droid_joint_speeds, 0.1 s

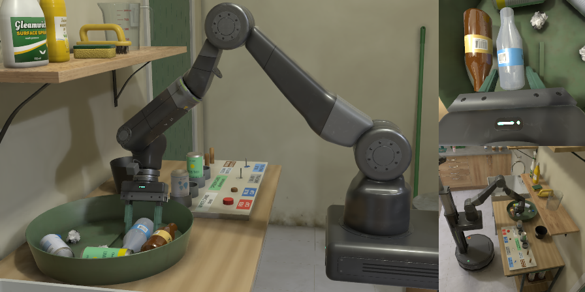R joints 0 58 71 29 56 -111, 621 33 32, -3 41 -91, 100 5 -1, 62. Torso joints 458. Base. Camera 189 1131 538, 20 -95 -24, -98 -21 -1

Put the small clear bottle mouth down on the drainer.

[0.00, 0.01, 0.00, 0.00, -0.01, 0.00, 0.44, 0.000, 0.000, 0.000, 0.00]
